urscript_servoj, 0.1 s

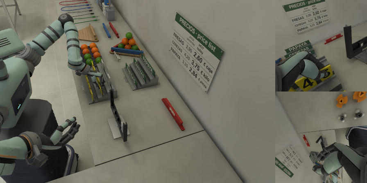R joints 81 92 -18 74 -85 109 -61, 514 -371 440, 60 79 13, 1 15 -99, 24, tips 13 21 104, 18 57 105, 4 58 105. L joints 121 78 -110 137 -156 68 -65, 496 153 95, 24 -39 -89, -93 -35 -9, 0, tips 13 -31 105, 17 -43 106, 4 -45 105. Torso joints 186. Base. Camera 673 -721 922, 4 71 -70, 100 -1 5
servoj([1.4079, 1.5998, -0.3071, 1.2871, -1.4895, 1.9081, -1.0598]) # right
rq_move(178) # right
set_thumb([0.013, 0.021, 0.104]) # right
set_index([0.018, 0.057, 0.105]) # right
set_middle([0.004, 0.058, 0.105]) # right
servoj([2.1145, 1.3584, -1.9263, 2.3967, -2.7305, 1.1950, -1.1322]) # left
rq_move(254) # left
set_thumb([0.013, -0.031, 0.105]) # left
set_index([0.017, -0.043, 0.106]) # left
set_middle([0.004, -0.045, 0.105]) # left
set_torso([0.186])
set_base([0.000, 0.000, 0.0000])

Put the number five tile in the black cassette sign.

servoj([1.4061, 1.6022, -0.3050, 1.2884, -1.4874, 1.9080, -1.0596]) # right
set_index([0.018, 0.058, 0.105]) # right
set_middle([0.004, 0.058, 0.104]) # right
servoj([2.1347, 1.3679, -1.9193, 2.4013, -2.6990, 1.1977, -1.1516]) # left
rq_move(255) # left
set_thumb([0.014, -0.047, 0.099]) # left
set_index([0.017, -0.034, 0.102]) # left
set_middle([0.004, -0.042, 0.103]) # left
set_base([0.000, 0.000, -0.0001])
